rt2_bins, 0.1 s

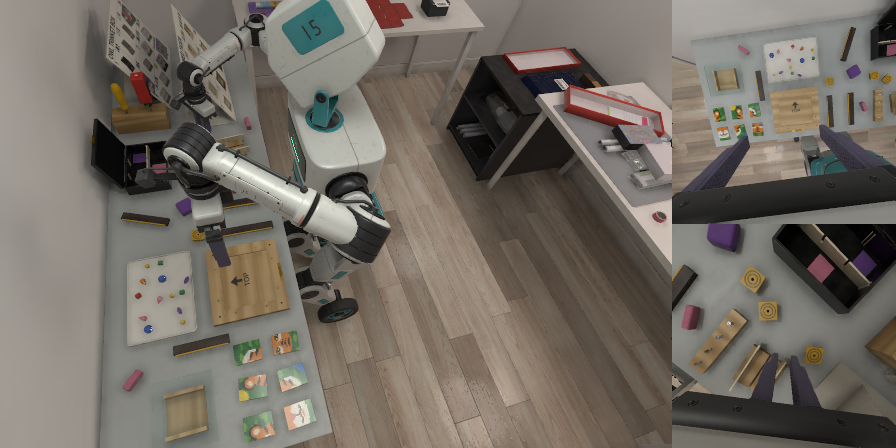R 400 -354 86, 1 1 -100, 53 -85 0, 22. L 379 275 425, 0 0 -100, 0 -100 0, 128. Base. Camera 320 694 1121, -23 -47 -85, -95 29 10

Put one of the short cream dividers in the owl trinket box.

0 110 123 128 128 129 107 211 128 128 128 128 128 128 0 128 128 128
